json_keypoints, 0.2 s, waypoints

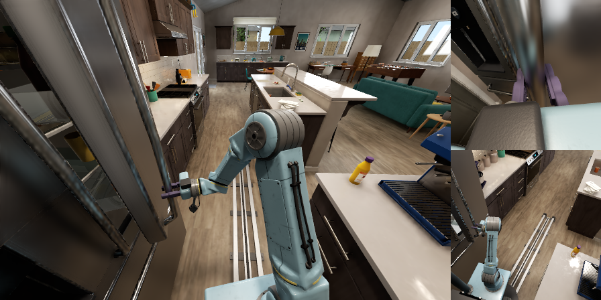R 402 319 200, -12 99 -1, 99 12 0, 26. Base. Head -10 35. Camera 26 169 633, 81 -14 -57, -17 -98 0
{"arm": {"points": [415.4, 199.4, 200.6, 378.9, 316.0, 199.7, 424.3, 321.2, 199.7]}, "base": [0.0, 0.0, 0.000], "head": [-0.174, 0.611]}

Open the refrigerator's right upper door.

{"arm": {"points": [435.9, 149.5, 200.8, 414.2, 267.9, 200.5, 434.1, 269.9, 200.7]}, "base": [0.0, -0.1, 0.000]}
